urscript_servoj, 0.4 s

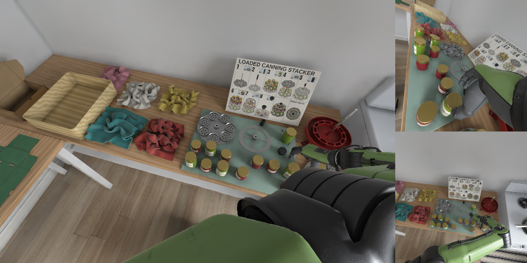R joints -57 70 73 27 69, 204 -545 136, -1 12 -99, 99 11 0, 60, tips 15 9 124, 24 84 126, 6 84 125, -10 41 66. Torso joints 912. Base. Head -25 57. Camera 113 -30 853, 49 -23 -84, -42 -91 0
servoj([-0.9885, 1.2289, 1.2727, 0.4704, 1.2082])
rq_move(95)
set_thumb([0.015, 0.009, 0.124])
set_index([0.024, 0.084, 0.126])
set_middle([0.006, 0.084, 0.125])
set_ring([-0.010, 0.041, 0.066])
set_torso([0.912])
set_base([0.000, 0.000, 0.0000])
set_head([-0.4366, 0.9964])

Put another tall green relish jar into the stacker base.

servoj([-0.9273, 1.1342, 1.3004, 0.3054, 1.2934])
set_thumb([0.015, 0.010, 0.124])
set_middle([0.006, 0.083, 0.125])
set_base([0.000, 0.000, -0.0004])
